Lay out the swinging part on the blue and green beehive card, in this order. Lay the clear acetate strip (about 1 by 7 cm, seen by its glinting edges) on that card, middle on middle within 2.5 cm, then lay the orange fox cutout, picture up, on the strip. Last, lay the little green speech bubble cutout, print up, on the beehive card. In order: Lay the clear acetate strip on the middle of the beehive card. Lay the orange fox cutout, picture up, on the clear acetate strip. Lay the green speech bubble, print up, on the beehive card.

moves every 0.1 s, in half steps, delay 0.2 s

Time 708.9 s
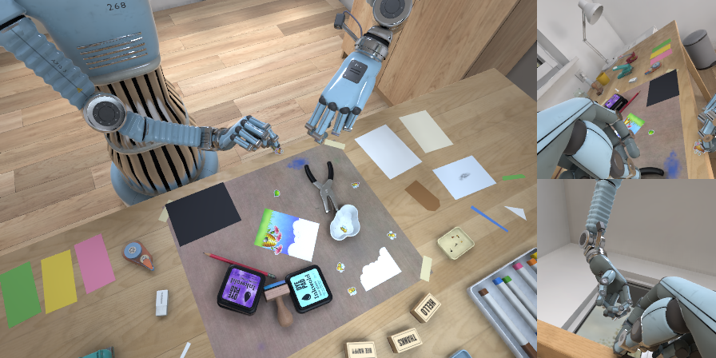C559 R509658371582521446517402488000t518582626i519593627m506571580r490562560l478562552e405646383 L535631363502600503555496583012t516425626i525397628m507397627r491437572l480439563e523552446

R500468498
R500474500r499502499
R498482500
hold
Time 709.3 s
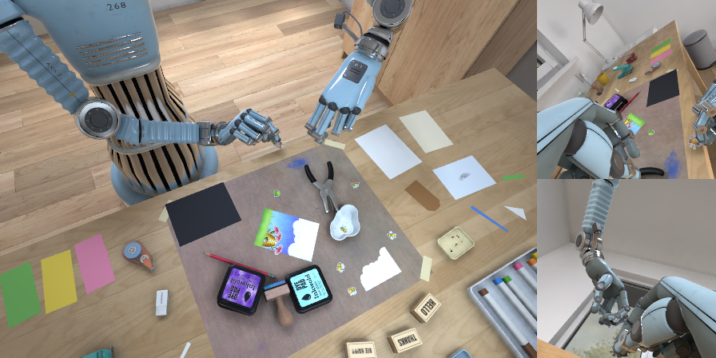C559 R509652371581521446518402488000t518582626i519593627m506571580r491563558l478562551e403646378 L535631363502600503555496583012t516425626i525397628m507397627r491437572l480439563e523552446

hold
hold
hold
R500498498501498502500
R501496496502496507500
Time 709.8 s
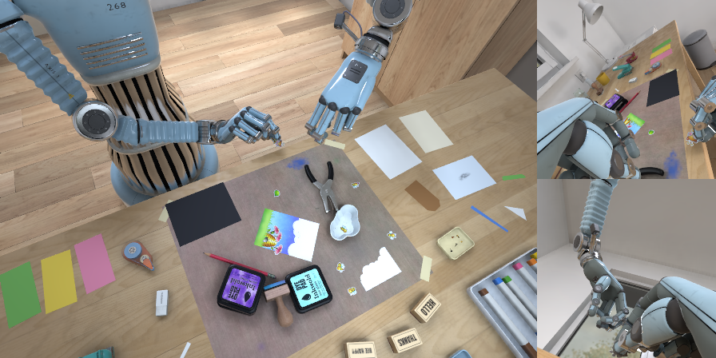C559 R509651371582521446517402488000t518582626i519594627m506571580r490565558l478562551e402646377 L535631363502600503555496583012t516425626i525397628m507397627r491437572l480439563e523552446

R500492492507494514500
R499490489509490521500
R499488487510488525500e459492440
R500486484511486530500
